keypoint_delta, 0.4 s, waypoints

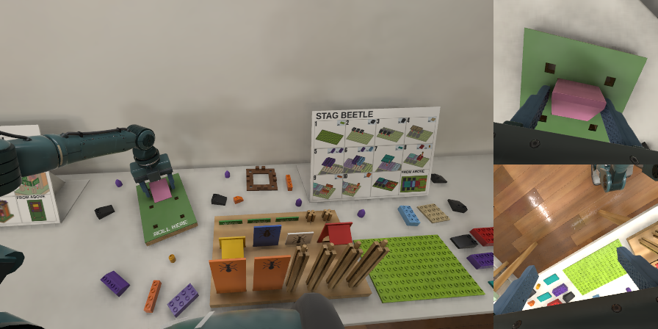R 439 302 44, 0 100 1, -96 -1 27, 110. L -292 543 492, 0 100 0, 89 0 45, 70. Base. Camera 584, 0 66 75, 100 0 0

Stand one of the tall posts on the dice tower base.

L529414479504501488494501511
